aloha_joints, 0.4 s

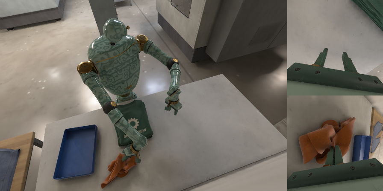R joints 79 7 -130 24 -128 99 8, 576 -369 858, -13 -69 -71, -13 -70 70, 3. L joints 78 17 -72 72 103 -113 -2, 570 100 973, 9 0 -100, -100 0 -9, 46. Torso joints 368. Base. Camera 871 -346 1853, -51 34 -79, 63 77 -7
[1.356, 0.297, -1.263, 1.252, 1.802, -1.978, -0.031, 0.42, 1.383, 0.131, -2.262, 0.427, -2.230, 1.736, 0.134, 0.02, 0.368, 0.000, 0.000, 0.000]

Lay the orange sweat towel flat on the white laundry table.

[1.356, 0.296, -1.264, 1.252, 1.802, -1.978, -0.029, 0.42, 1.439, 0.187, -2.262, 0.568, -2.241, 1.734, 0.199, 0.03, 0.368, 0.000, 0.000, 0.000]
